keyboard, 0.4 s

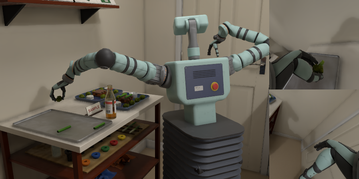R 535 231 1830, 0 100 0, -35 0 94, 81, tips 13 -10 103, 18 89 104, 3 90 105. L -432 405 1423, -9 98 18, 91 1 40, 29, tips 13 -18 105, 20 -59 106, 5 -59 106. Base. Camera 508, -1 25 97, 100 2 0

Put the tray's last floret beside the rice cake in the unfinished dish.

L> d57 w83 e31 x15 thumb 1 0 0
